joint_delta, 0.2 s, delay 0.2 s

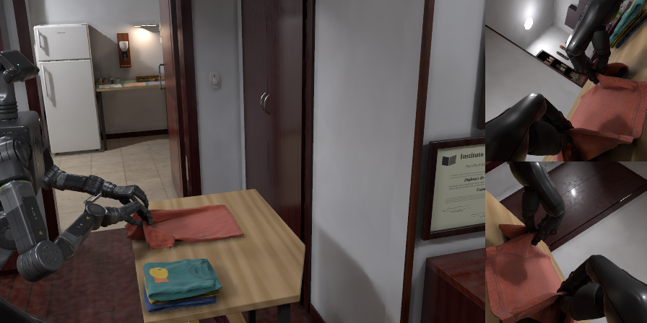R joints 16 37 -59 121 -31 -41 46, 416 -45 70, 66 11 -74, 55 59 58, 0, tips 16 41 124, 21 52 126, 4 48 126, -12 46 122, -28 48 109. L joints 4 39 -42 123 -20 -30 31, 416 89 69, 66 -13 -74, -54 60 -58, 0, tips 12 -44 124, 21 -52 126, 2 -52 126, -13 -47 122, -28 -49 109. Torso joints 311. Base. Camera 330 -1813 834, 24 92 -30, 96 -26 -3

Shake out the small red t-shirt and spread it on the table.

R470486503478465509517500t505538477i498476488m500487493r500500500l500500500 L474487502482473513513500t509461476i497525488m503513493r500500500l500499500 B500500500
